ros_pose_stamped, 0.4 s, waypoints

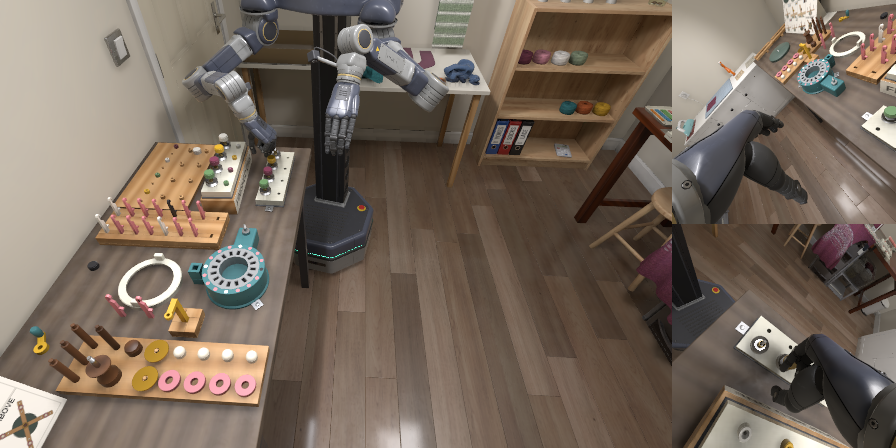R 463 -81 929, 7 -27 -96, -22 93 -28, 15, tips 15 25 123, 16 64 124, 7 45 64, -10 43 55, -22 42 51. L 559 203 1097, 0 0 -100, -100 0 0, 96, tips 15 12 123, 21 -106 124, 4 -106 125, -13 -107 122, -28 -104 102. Base. Camera 1361 422 1629, -67 -18 -72, -27 96 1
right_pose: {position: {x: 0.4631, y: -0.0806, z: 0.9286}, orientation: {x: -0.117, y: 0.983, z: -0.141, w: 0.020}}
right_gripper: {position: 0.0151}
right_thumb: {thumb_x: 0.0154, thumb_y: 0.0246, thumb_z: 0.1235}
right_index: {index_x: 0.0157, index_y: 0.0642, index_z: 0.1242}
right_middle: {middle_x: 0.0069, middle_y: 0.0452, middle_z: 0.0637}
right_ring: {ring_x: -0.0104, ring_y: 0.0432, ring_z: 0.0555}
right_little: {little_x: -0.0221, little_y: 0.0419, little_z: 0.0507}
left_pose: {position: {x: 0.5587, y: 0.2035, z: 1.0974}, orientation: {x: 0.707, y: -0.707, z: -0.001, w: 0.000}}
left_gripper: {position: 0.0960}
left_thumb: {thumb_x: 0.0151, thumb_y: 0.0120, thumb_z: 0.1231}
left_index: {index_x: 0.0211, index_y: -0.1057, index_z: 0.1242}
left_middle: {middle_x: 0.0040, middle_y: -0.1062, middle_z: 0.1253}
left_ring: {ring_x: -0.0125, ring_y: -0.1069, ring_z: 0.1215}
left_little: {little_x: -0.0281, little_y: -0.1044, little_z: 0.1022}
base: {forward: 0.0000, left: 0.0000, turn_left: 0.000}

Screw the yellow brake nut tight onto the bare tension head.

right_pose: {position: {x: 0.4616, y: -0.0570, z: 0.9256}, orientation: {x: -0.134, y: 0.986, z: -0.098, w: 0.016}}
right_gripper: {position: 0.0175}
right_thumb: {thumb_x: 0.0157, thumb_y: 0.0249, thumb_z: 0.1242}
right_index: {index_x: 0.0157, index_y: 0.0702, index_z: 0.1252}
right_middle: {middle_x: 0.0069, middle_y: 0.0452, middle_z: 0.0638}
right_ring: {ring_x: -0.0106, ring_y: 0.0436, ring_z: 0.0553}
right_little: {little_x: -0.0215, little_y: 0.0414, little_z: 0.0511}
left_pose: {position: {x: 0.5591, y: 0.2039, z: 1.0972}, orientation: {x: 0.707, y: -0.707, z: 0.000, w: 0.000}}
base: {forward: -0.0001, left: 0.0002, turn_left: 0.001}
